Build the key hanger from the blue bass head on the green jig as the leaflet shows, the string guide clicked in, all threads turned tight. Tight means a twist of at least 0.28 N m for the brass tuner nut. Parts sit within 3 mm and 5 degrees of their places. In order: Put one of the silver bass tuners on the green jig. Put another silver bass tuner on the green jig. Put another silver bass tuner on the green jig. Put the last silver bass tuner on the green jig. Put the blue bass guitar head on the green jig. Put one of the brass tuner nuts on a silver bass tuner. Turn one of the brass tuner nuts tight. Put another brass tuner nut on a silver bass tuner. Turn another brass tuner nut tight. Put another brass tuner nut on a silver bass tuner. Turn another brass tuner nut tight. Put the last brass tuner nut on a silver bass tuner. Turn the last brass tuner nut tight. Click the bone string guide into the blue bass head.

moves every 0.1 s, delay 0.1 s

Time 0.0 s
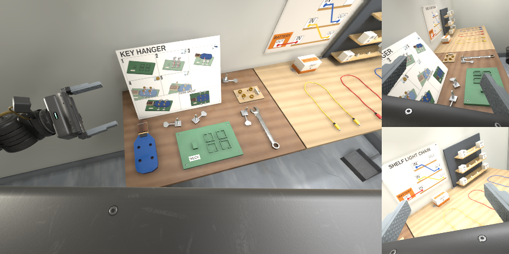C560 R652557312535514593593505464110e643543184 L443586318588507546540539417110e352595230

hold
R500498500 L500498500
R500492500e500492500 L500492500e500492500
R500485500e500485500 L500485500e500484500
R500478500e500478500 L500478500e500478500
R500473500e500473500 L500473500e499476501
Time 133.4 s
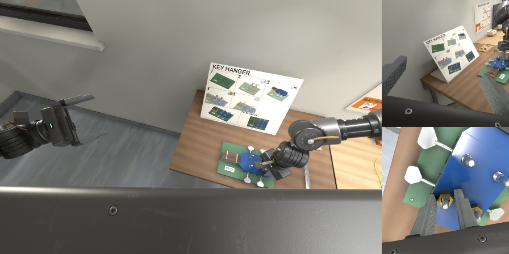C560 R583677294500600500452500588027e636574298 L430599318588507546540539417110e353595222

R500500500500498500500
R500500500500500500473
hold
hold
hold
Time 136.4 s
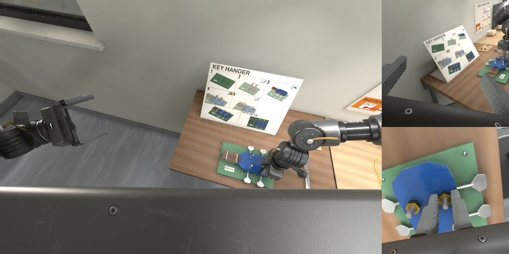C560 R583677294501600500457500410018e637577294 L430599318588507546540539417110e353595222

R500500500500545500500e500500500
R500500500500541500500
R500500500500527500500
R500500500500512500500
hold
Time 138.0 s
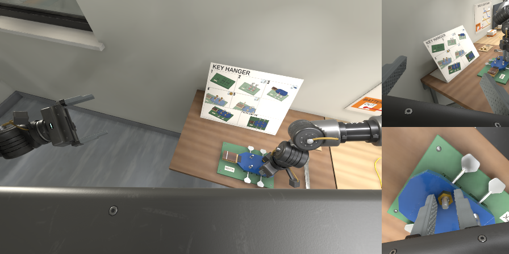C560 R583677294500600500424500435027e638578293 L430599318588507546540539417110e354595222

R500499500500444500500
R500499500500444500500
R500500500500444500500e499498502
R500500500500444500500
R500500500500444500500
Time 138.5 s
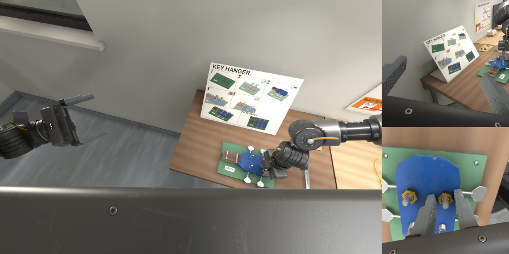C560 R583677294500600500513500401027e638577294 L430599318588507546540539417110e353595222

R500498500500448500500e500495503
R501485500500464500500
R503472502500479500500
R511471508500486500500
R520477515500484500500
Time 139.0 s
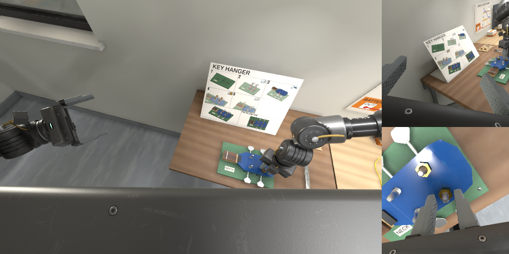C560 R584671294500600500577500436027e638572295 L430599318588507546540539417110e353595222

R527487520499482500500
R531496523499481500500
R532500524500481500500
R532500524501481500500
R531499524501481500500
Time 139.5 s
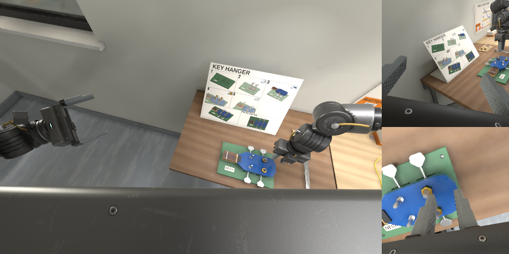C560 R597665304500600500593500463027e646563287 L430599318588507546540539417110e353595222

R530500524500481500500
R531500524500481499500
R531500524500481500500
R532500524500481500500e501492500
R532500524500481500500
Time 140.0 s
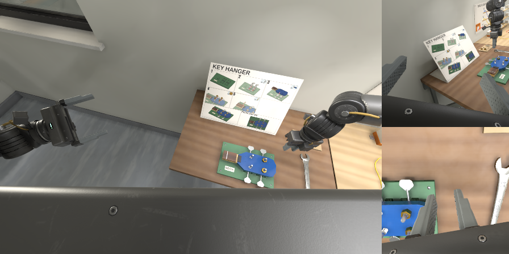C560 R613665316500600500600500497027e649560282 L430599318588507546540539417110e354595222

R531499524501480500500
R530499523501480500500
R531499524501481499500
R531500524500481499500
R532500524500481500500
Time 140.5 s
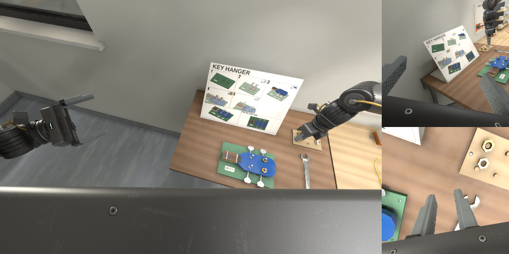C560 R629665329500600500595500531027e649558284 L430599318588507546540539417110e353595222

R532500524500481500500
R531502523500481499500
R528505522501481499500
R520515516500484500500
R512524509500488500500
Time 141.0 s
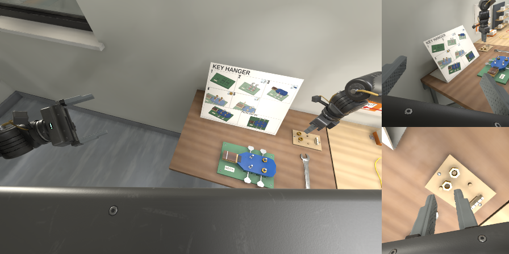C560 R645666341500600500579500561027e644559291 L430599318588507546540539417110e353595222

R505519503
R502508500501498499500
hold
hold
hold
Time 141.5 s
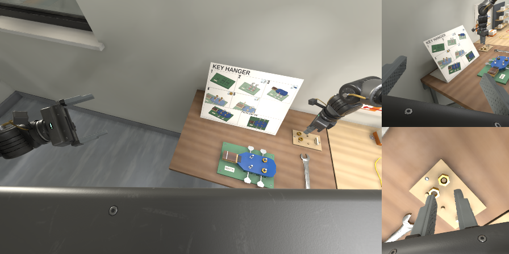C560 R648673343500600500572500569027e640564295 L430599318588507546540539417110e353595222

hold
hold
R499500501
R499500501
hold
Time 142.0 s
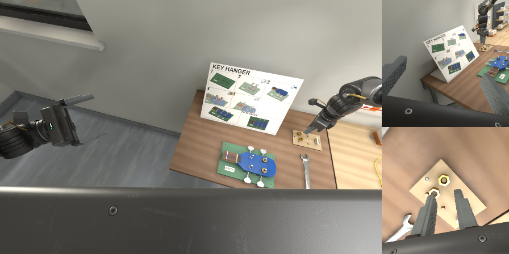C560 R648672343500600500572500569027e640563295 L430599318588507546540539417110e353595222

hold
R497511503
R495521506
R495524506
R496521504
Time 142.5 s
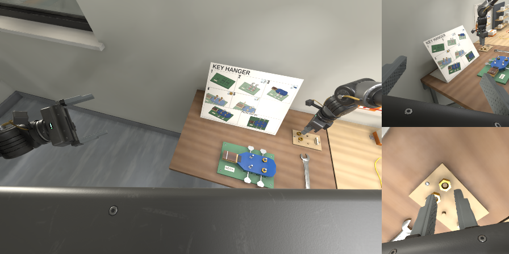C560 R647677345500600500572500569027e638567298 L430599318588507546540539417110e353595222

R498518501
R500514500500500500500
R501508500
R500503500
hold
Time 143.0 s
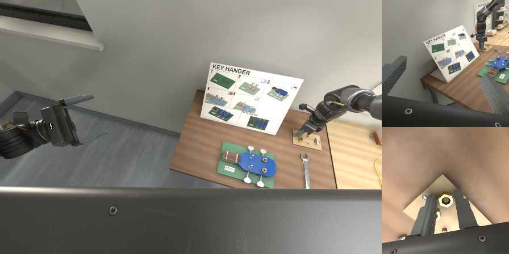C560 R646685346500600500572500569027e634573300 L430599318588507546540539417110e353595222

R500499500500500500473
hold
hold
hold
hold
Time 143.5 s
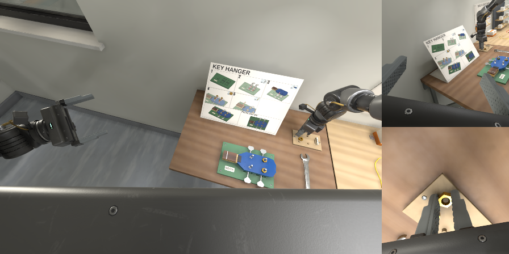C560 R646685346500600500572500569018e634573300 L430599318588507546540539417110e353595222

hold
R500485500500497500500
R500469500500494500500
R499457499500492500500
R495457497500490500500
R484463492500487500500
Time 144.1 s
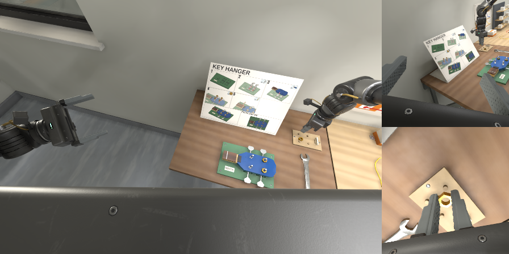C560 R645672346500600501566499575018e638565298 L430599318588507546540539417110e353595222

R473472487499484500500
R463485482499482501500
R457495479499481501500
R455500478499481500500
R455500479500481500500
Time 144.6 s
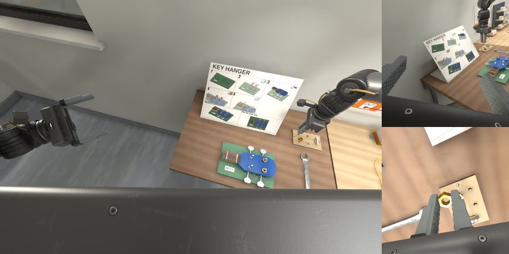C560 R629663337500600500540500591018e644555292 L430599318588507546540539417110e353595222

R455500479500481501500
R455500478500481501500
R455500479499481500500
R455500479499481500500
R455500479499481501500
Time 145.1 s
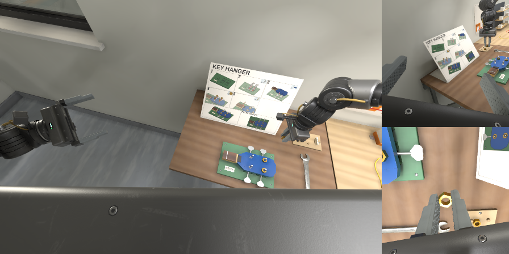C560 R606662326501600500507500600018e642555294 L430599318588507546540539417110e353595222

R455500478500481501500
R455500478500481500500
R455500478500481500500
R455501479500481500500
R458504480500482500500e470509528
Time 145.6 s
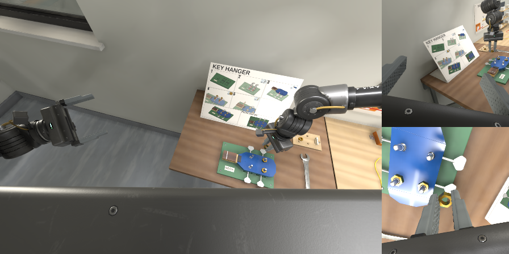C560 R583662315500600500473500596018e634558304 L430599318588507546540539417110e353595222

R470511486499485500500e473511522
R483516492499490500500
R494513496500495501500
hold
hold
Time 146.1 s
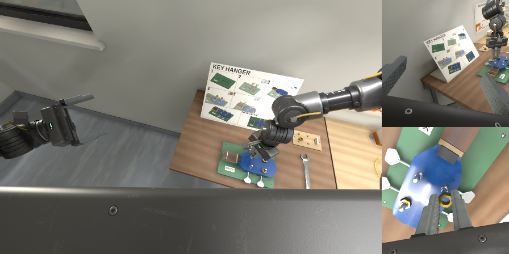C560 R572668310500600500455500589018e623564313 L430599318588507546540539417110e354595222

hold
hold
hold
R500505500
R501510500
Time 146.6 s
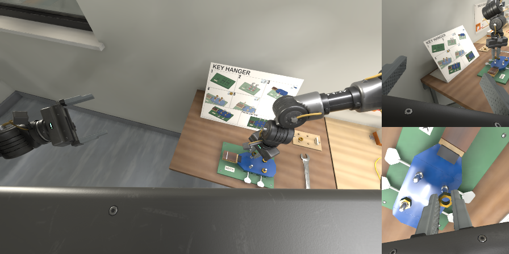C560 R572668310500600500455500589018e623564312 L430599318588507546540539417110e354595222

R501513500
R500513500
R500513500
R500512500
R500508500
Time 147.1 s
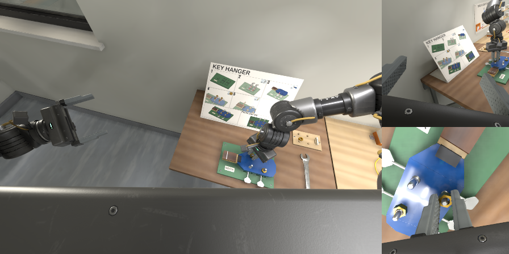C560 R572674310500600500455500589018e623569312 L430599318588507546540539417110e354595222

R500506499500500500500
hold
hold
hold
R501503499
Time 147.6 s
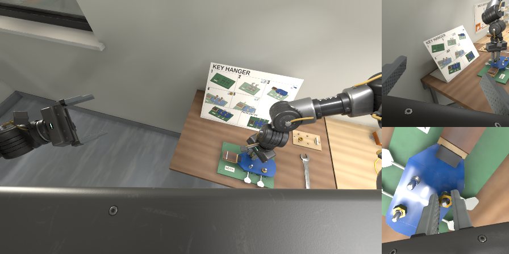C560 R572674310500600500455500589018e622569312 L430599318588507546540539417110e354595222

R501501499
R501503499
R501506499
hold
R501506499
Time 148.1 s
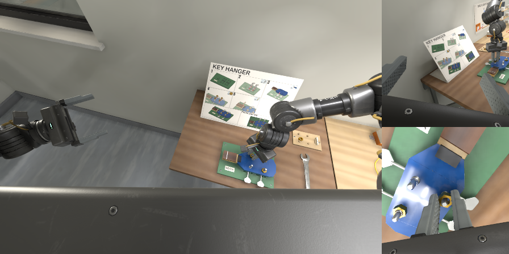C560 R572674310500600500455500589018e623569312 L430599318588507546540539417110e354595222

hold
hold
R501499499
R501491499
R501484500
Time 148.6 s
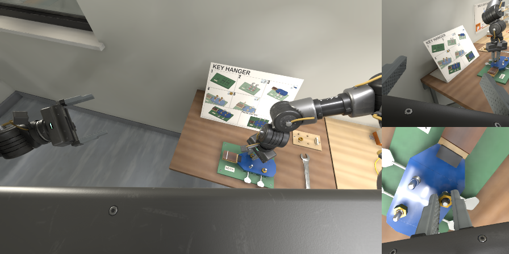C560 R572674310500600500455500589018e623569312 L430599318588507546540539417110e354595222

R500482500
R499488500
hold
hold
hold
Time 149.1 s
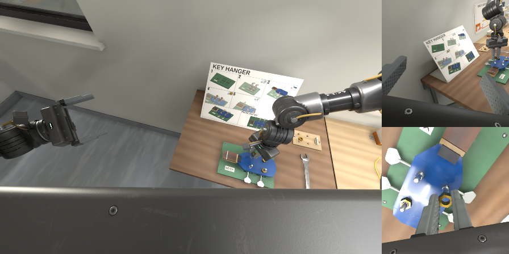C560 R572668310500600500455500589018e624565312 L430599318588507546540539417110e354595222

R501500500
hold
hold
R500500499
hold
hold
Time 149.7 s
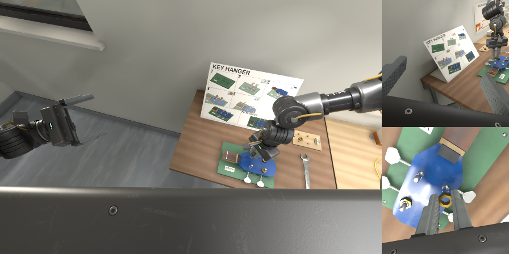C560 R572668309500600500455500589018e624565312 L430599318588507546540539417110e354595222

hold
R500504500
R500509500
R500512500
R500513500
R500513500
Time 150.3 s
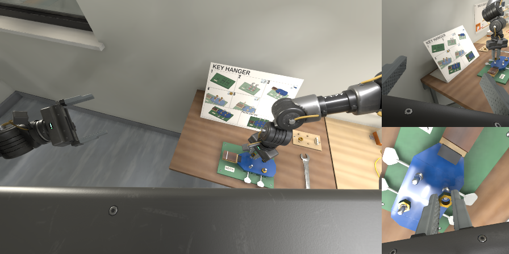C560 R572671309500600500455500589018e623567312 L430599318588507546540539417110e354595222

R500512499e497506501
R500507500
hold
hold
hold
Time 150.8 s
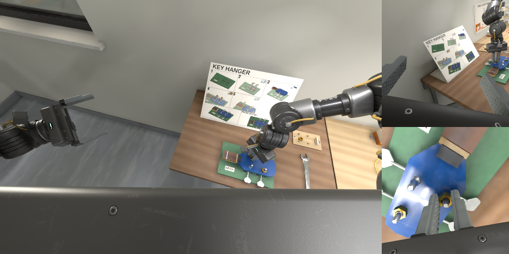C560 R572675310500600500455500589018e622570312 L430599318588507546540539417110e354595222

R500502501500523500500
R500502501500546500500
R500502501500558500500
R500502501500559500500
R501502501500559500500e502504497
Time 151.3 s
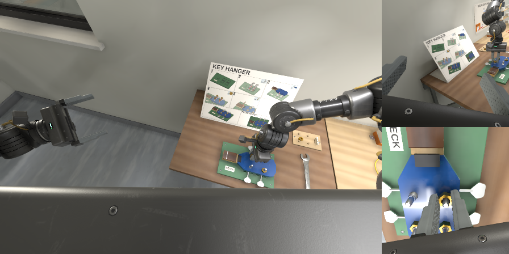C560 R572675310500600500515500599018e623571311 L430599318588507546540539417110e354595222

R501502501500559500500
R501502501500560500500
R501502501500559500500
R501502501500559500500e504505496
R502502501500559500500
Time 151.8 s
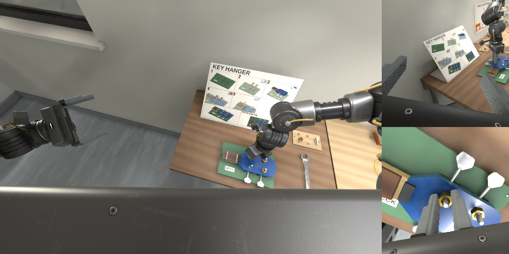C560 R572675310500600500593500537018e625574309 L430599318588507546540539417110e354595222

R502502500500559500500
R502501500500559500500e502504496
R502501500500559500500
R501501500500559500500
R501501499500558500500
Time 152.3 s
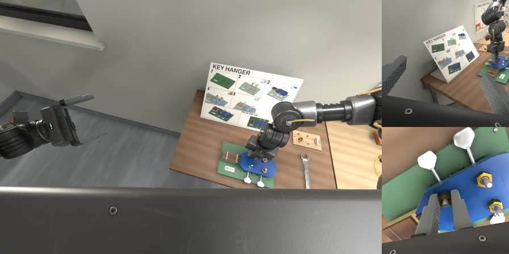C560 R573675310500600500579500438018e626576307 L430599318588507546540539417110e354595222

R501501499500558500500e502503497
R501501499500559500500
R501501499500559500500
R501501499500558500500
R500501499500559500500
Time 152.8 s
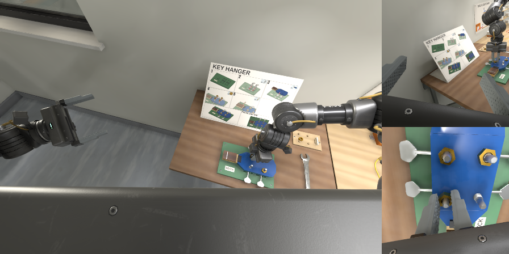C560 R573675310500600500487500401018e628578305 L430599318588507546540539417110e354595222

R500501499500558499500e499505499
R500501499500559499500
R500501499500559500500
R500501499500555500510e500503498
R500501500500535500509
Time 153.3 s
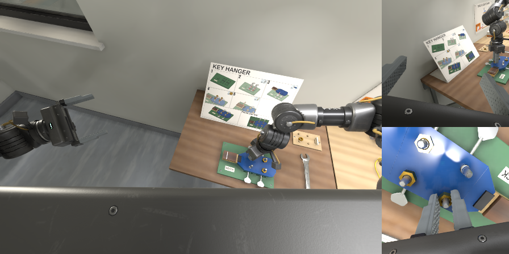C560 R573675309500600500408500461018e628581303 L430599318588507546540539417110e354595222

hold
hold
R500499500500500500500
hold
hold
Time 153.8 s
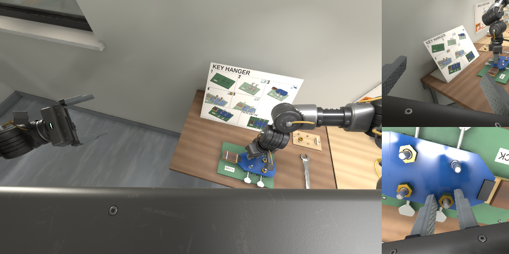C560 R573676309500600500402500481027e628581303 L430599318588507546540539417110e354595222

R500500500
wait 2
R500500500500478500500
R500500500500455500500
R500500500500444500500
R500500500500444500500e498494505
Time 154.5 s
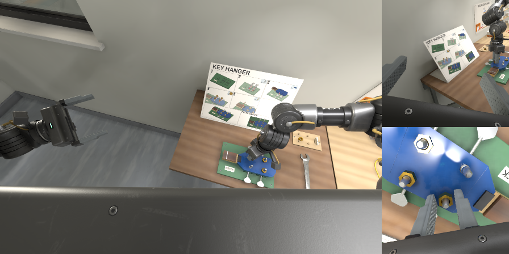C560 R573676309500600500417500444027e628581303 L430599318588507546540539417110e354595222

R500500500500444500500
R500500500500444500500
R500500500500444500500
R500500500500443500500
R500500500500443500500e497494505
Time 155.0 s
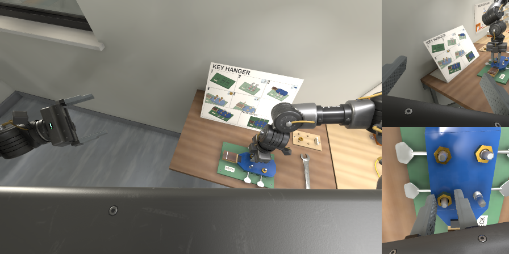C560 R573676309500600500502500400027e627579305 L430599318588507546540539417110e354595222

R500500500500443500500
R500499501500444500500
R500499500500444500500
R500499500500444500500
R500500500500443500500e498494504
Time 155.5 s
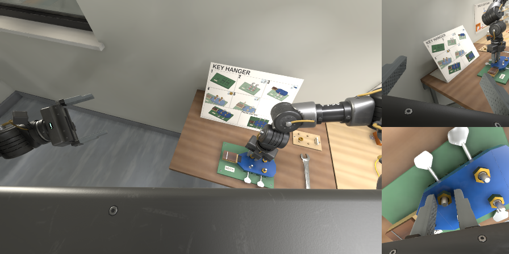C560 R573675309500600500586500449027e626577307 L430599318588507546540539417110e354595222

R500500500500444500500
R500500500500444500500
R500500500500444500500
R500500501500444500500e498495504
R500500500500444500500
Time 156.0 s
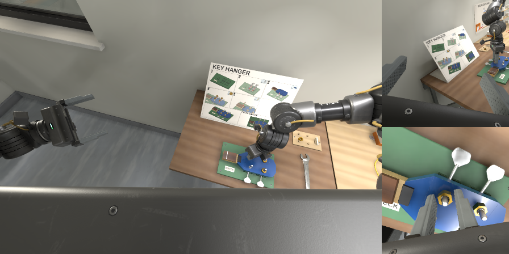C560 R572676309500600500589500545027e625575308 L430599318588507546540539417110e354595222

R500500500499444500500
R500499500499443500500e498494504
R500499501500444501500
R500500500500443501500
R500500499500443500500e497493505
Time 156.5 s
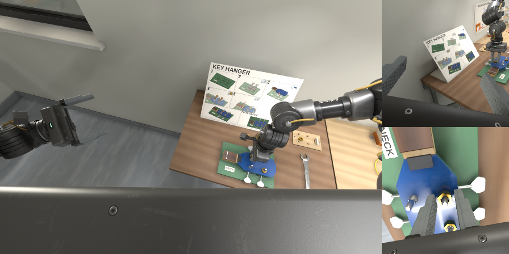C560 R573675310500600500510500600027e624572310 L430599318588507546540539417110e354595222

R500500500500444500500
R500500501500448500500
R500500500500466500500
R500499500500487500500
hold
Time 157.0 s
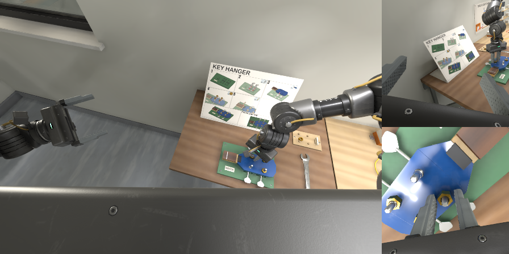C560 R572675310500600500435500576027e623570312 L430599318588507546540539417110e354595222

R500500500500500500473
hold
hold
hold
R500500500500504500500
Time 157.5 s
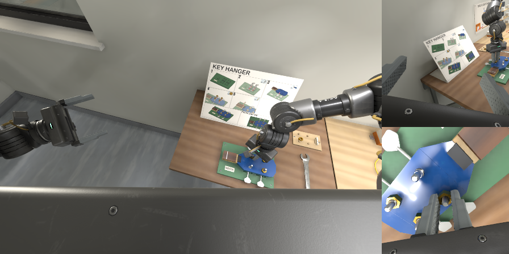C560 R572675310500600500435500576018e623570312 L430599318588507546540539417110e354595222

R500500500500522500500
R500500500500543500500
R500500500500554500500e503503497
R500500500500556500500
R500500500500557500500
